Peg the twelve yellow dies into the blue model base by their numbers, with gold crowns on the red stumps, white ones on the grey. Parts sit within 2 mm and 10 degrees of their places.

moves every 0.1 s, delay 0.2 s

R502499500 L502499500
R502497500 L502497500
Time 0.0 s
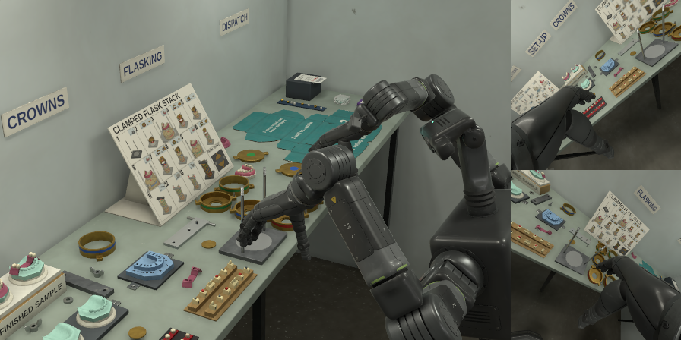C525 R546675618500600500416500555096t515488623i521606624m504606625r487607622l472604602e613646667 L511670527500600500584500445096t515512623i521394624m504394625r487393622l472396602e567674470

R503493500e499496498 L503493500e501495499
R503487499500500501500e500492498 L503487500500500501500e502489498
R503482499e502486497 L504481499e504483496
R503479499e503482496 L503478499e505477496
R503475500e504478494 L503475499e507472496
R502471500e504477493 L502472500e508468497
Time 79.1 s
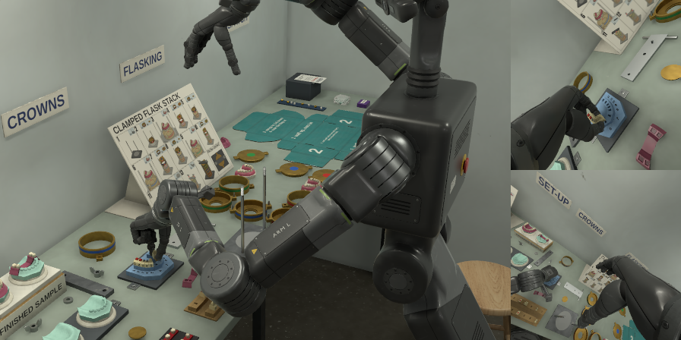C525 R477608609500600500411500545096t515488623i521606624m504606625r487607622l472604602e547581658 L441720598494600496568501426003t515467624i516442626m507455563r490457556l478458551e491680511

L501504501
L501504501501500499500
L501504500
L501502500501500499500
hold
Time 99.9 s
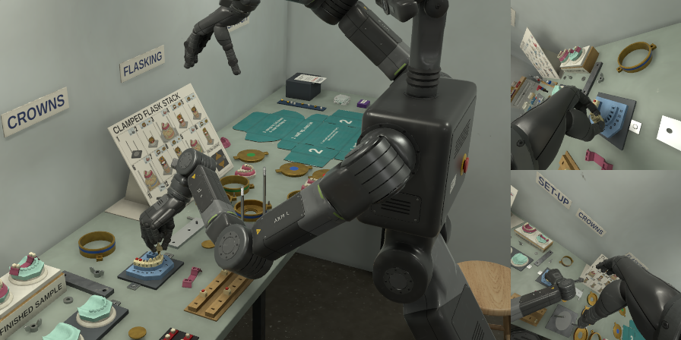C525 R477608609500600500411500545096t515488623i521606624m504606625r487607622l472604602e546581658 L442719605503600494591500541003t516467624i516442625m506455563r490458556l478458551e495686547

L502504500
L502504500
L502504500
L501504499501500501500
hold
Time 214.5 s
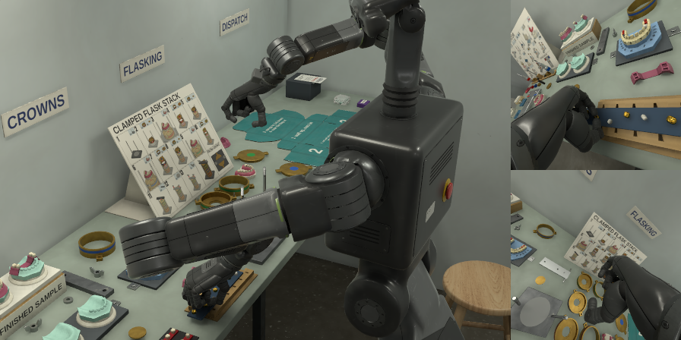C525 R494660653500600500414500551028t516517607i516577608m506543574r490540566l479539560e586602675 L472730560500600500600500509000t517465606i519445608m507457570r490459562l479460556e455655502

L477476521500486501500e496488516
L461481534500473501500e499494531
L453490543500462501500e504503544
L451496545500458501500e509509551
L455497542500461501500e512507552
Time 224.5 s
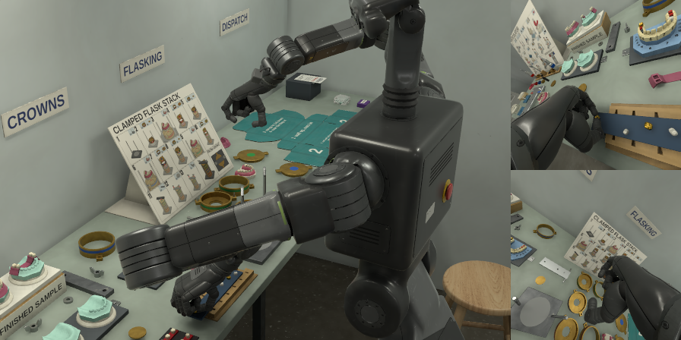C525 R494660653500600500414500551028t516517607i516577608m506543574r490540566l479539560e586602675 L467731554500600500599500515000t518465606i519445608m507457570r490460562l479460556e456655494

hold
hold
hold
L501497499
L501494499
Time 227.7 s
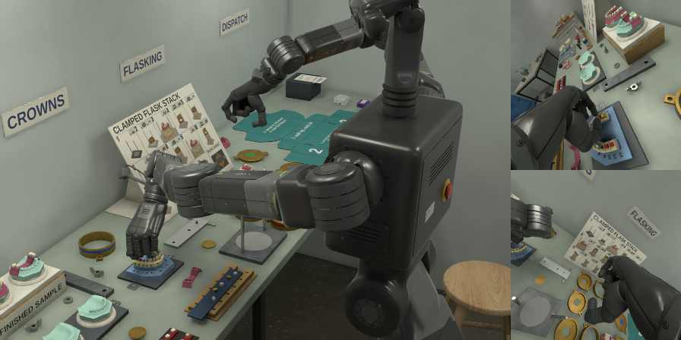C525 R494660653500600500414500551028t516517607i516577608m506543574r490540566l479539560e586602675 L432722598499600498536502593000t518466607i519445608m507457570r490460562l479460556e472654552

hold
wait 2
L500499497500499500500
L500499495
hold
hold
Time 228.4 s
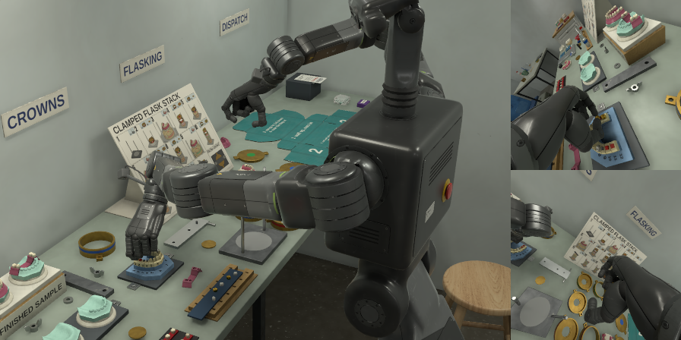C525 R494660653500600500414500551028t516517607i516577608m506543574r490540566l479539560e586602675 L432722597499600498535502594000t518466607i519445608m507457570r490460562l479460556e472654552

hold
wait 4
L501500499
L501501500
L501502500
L501502499
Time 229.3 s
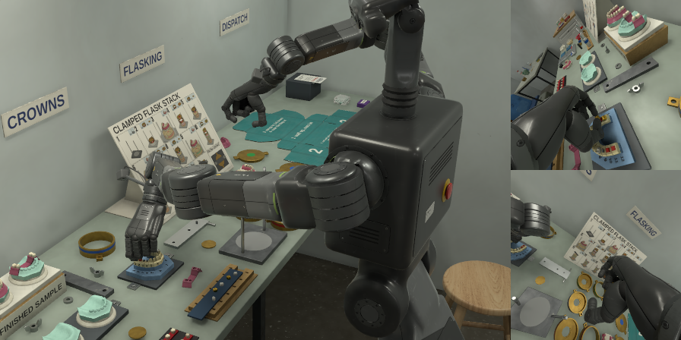C525 R494660653500600500414500551028t516517607i516577608m506543574r490540566l479539560e586602675 L432722596499600498535502594000t518466607i519445608m507457570r490460562l479460556e471654551

L501502498
L500502498
L500501498
L501501498
L501501498
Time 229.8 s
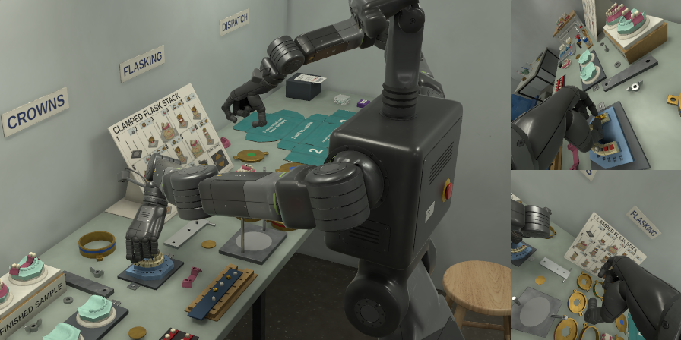C525 R494660653500600500414500551028t516517607i516577608m506543574r490540566l479539560e586602675 L432724597499600498535502594000t518466607i519445608m507457570r490460562l479460556e472655552

L500501498
L500500499
hold
hold
hold
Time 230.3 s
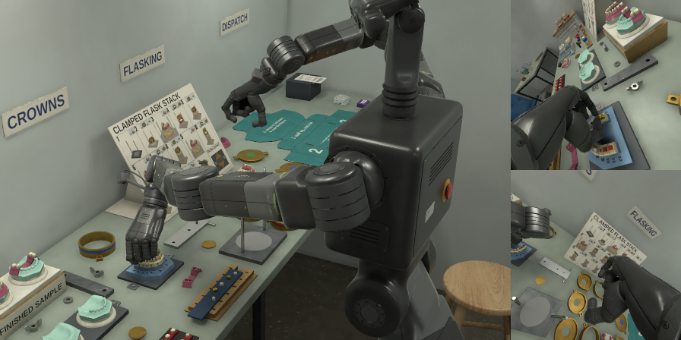C525 R494660653500600500414500551028t516517607i516577608m506543574r490540566l479539560e586602675 L432725596499600498535502594000t518466607i519445608m507457570r490460562l479460556e472655552

Lt500499499i500501499
Lt500501500i500501500
Li500499500
Lt500502500i500498500
Lt500503500i500497500
Lt500503500i499494500m500500502r500500502l500500501
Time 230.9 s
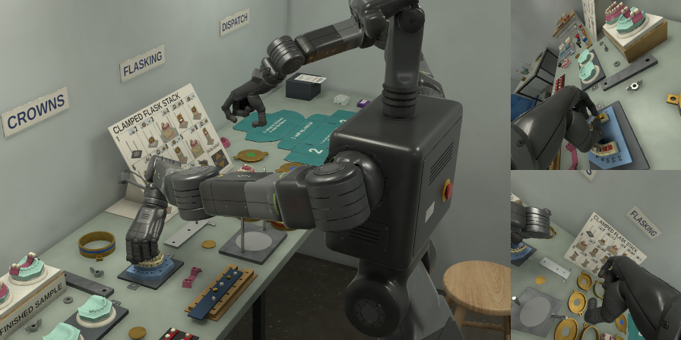C525 R494660653500600500414500551028t516517607i516577608m506543574r490540566l479539560e586602675 L432725597499600498535502594000t518466607i519446608m507457570r490460562l479460556e472655552

Lt500501500m500500503l500501502
Lt500499500i499496500m500500504l500501503
Lr500500502
Lr500500502
Ll501500501
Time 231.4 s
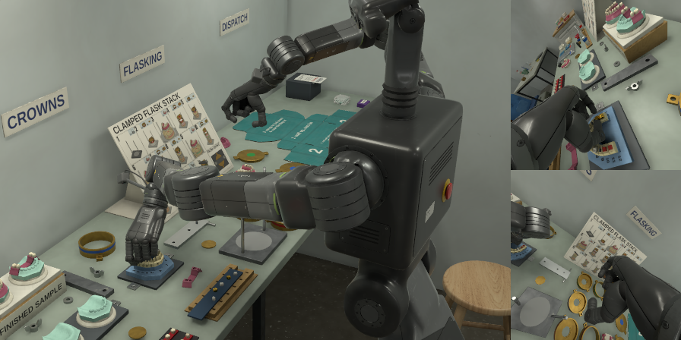C525 R494660653500600500414500551028t516517607i516577608m506543574r490540566l479539560e586602675 L432725597499600498535502594005t518469607i518439608m507457572r490460564l478461558e472655552

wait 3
L501496498i500501500
L501490498
L505487495501503501500
L515489489500510500500
L522494483500518500500
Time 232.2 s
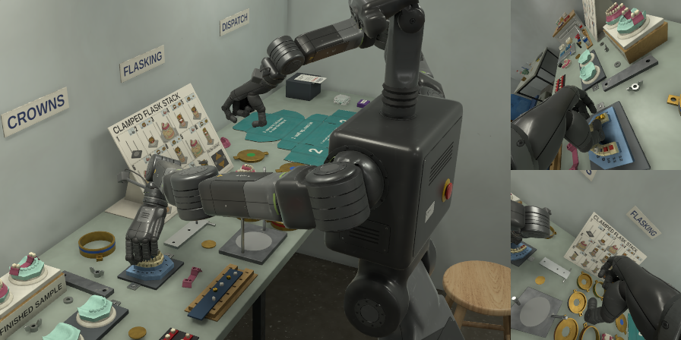C525 R494660653500600500414500551028t516517607i516577608m506543574r490540566l479539560e586602675 L432723596499600498535502594005t518468607i518439608m507457574r490460566l479461559e472655552

L525497481500529500500
L526499481500537500500
L527500481499545500500
L528501481499549500500e483488457
L528501481499552500500e485484457
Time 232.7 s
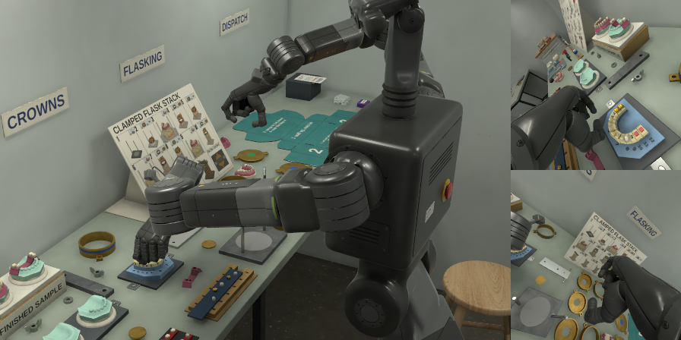C525 R494660653500600500414500551028t516517607i516577608m506543574r490540566l479539560e586602675 L441721590498600499566502575005t518468607i518439608m507457574r490460566l479461559e461653533

L528501480500552500500e487481455
L528501480500553500500e490482453
L528501480500552500500e493483452
L528501480500552500500e496483449
L528501479501552500500e500483447
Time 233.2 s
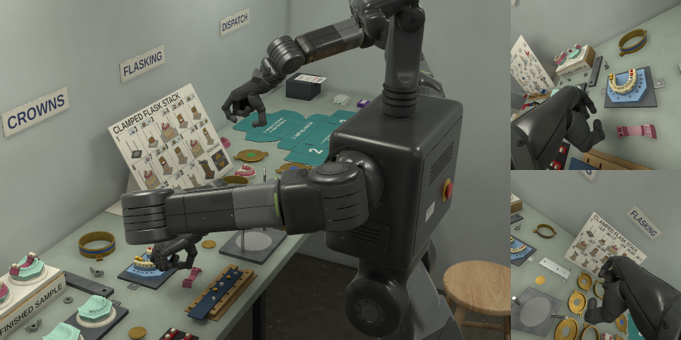C525 R494660653500600500414500551028t516517607i516577608m506543574r490540566l479539560e586602675 L454721581496600501600504499004t518468607i518439608m507457574r490460566l479461559e453646512

L529501478501552500500e503481447
L531502477501549500500e508490448
L530503478501538500500e510500455
L527504481501523500500
L518506488500510500500
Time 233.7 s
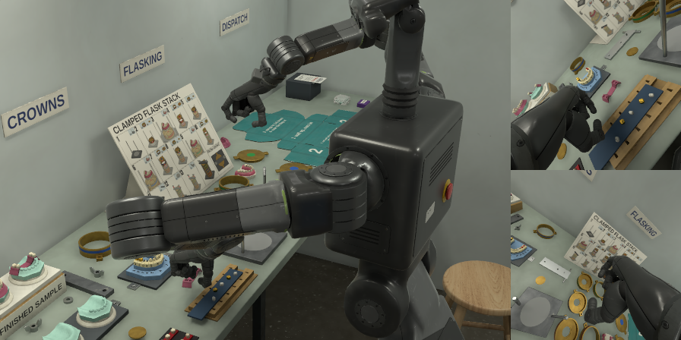C525 R494660653500600500414500551028t516517607i516577608m506543574r490540566l479539560e586602675 L468722571497600504564504423004t518468607i518439608m507457574r490460566l479461559e454638487

L508506494
hold
L500501500
hold
hold
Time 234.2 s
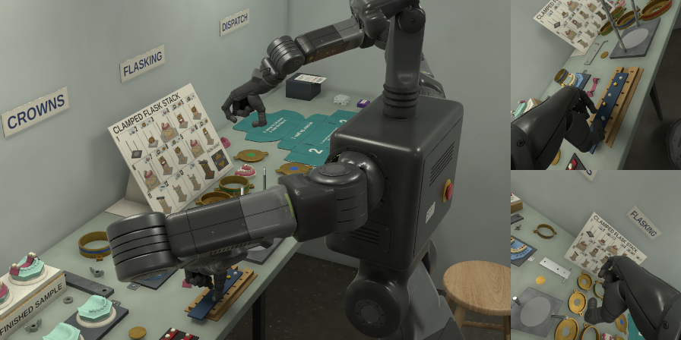C525 R494660652500600500414500551028t516517607i516577608m506543574r490540566l479539560e586602675 L476725565498600504546505411004t518468607i518439608m507457574r490460566l479461559e456641479

hold
hold
hold
L500499501
hold
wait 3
